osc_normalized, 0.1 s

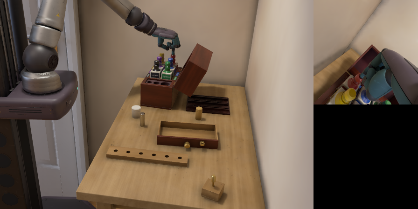R 528 341 183, 32 3 -95, 94 6 32, 0, tips 21 44 81, 18 46 124, 6 43 74, -10 40 66, -22 39 60. Base. Camera 443 -1123 667, 1 89 -45, 100 0 3

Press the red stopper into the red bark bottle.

[-0.009, 0.005, 0.028, 0.000, 0.000, 0.000, 1.00, 0.000, 0.000, 0.000, 0.000, 0.000, 0.000, 0.000, 0.000, 0.000, 0.000, 0.000, 0.000, 0.000, 0.000, 0.000, 0.000, 0.000, 0.000]
